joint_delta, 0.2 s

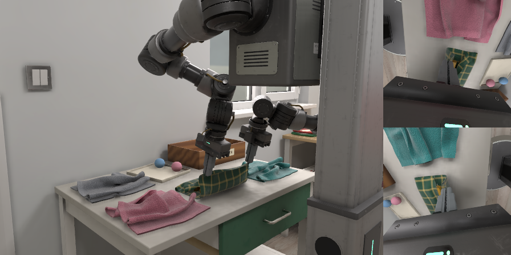R joints 2 26 -55 132 20 -104 -52, 310 -151 107, 24 1 -97, -97 -3 -24, 2. L joints 79 -9 -130 124 -74 -40 137, 308 72 104, 24 0 -97, 97 3 24, 2. Torso joints 868. Base. Camera -420 796 410, 74 -66 -15, -67 -74 0

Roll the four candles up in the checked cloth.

R519465542475535470420498 L524541529477528532416503 B500500500
